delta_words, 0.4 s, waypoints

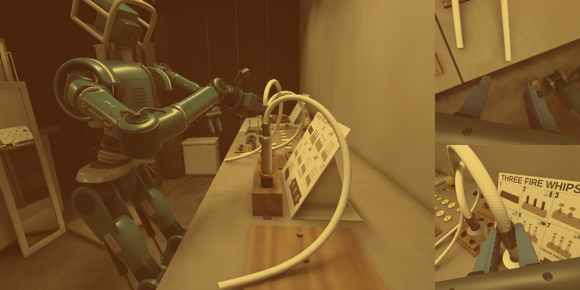R 155 91 876, 77 37 51, 55 1 -83, 22. L -22 225 1333, 25 94 -24, -69 -1 -73, 48. Base. Camera 388, -2 23 97, 100 7 0

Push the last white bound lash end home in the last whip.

R down 39 tipaway 0 close 22
